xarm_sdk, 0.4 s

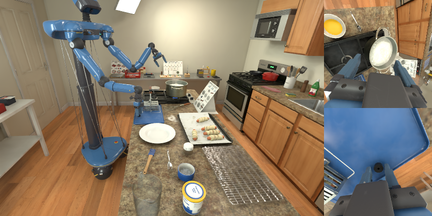R 606 -172 945, -1 0 -100, -9 -100 0, 37. L 607 439 1292, 49 21 -85, 87 -3 50, 94. Base. Camera 1213 -1338 1601, -29 86 -42, 94 33 2
right.set_servo_cartesian([605.6, -171.8, 944.6, -179.9, 0.4, -5.2])
right.set_gripper_position(335)
left.set_servo_cartesian([606.7, 438.6, 1291.8, 149.5, -11.2, 94.6])
left.set_gripper_position(850)
base.move(0.0, 0.0, 0.0)

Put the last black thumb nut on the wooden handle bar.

right.set_servo_cartesian([606.2, -172.0, 929.9, -179.9, 0.3, -5.1])
left.set_servo_cartesian([606.7, 438.8, 1291.8, 149.5, -11.2, 94.6])
base.move(0.0, -0.1, 0.0)
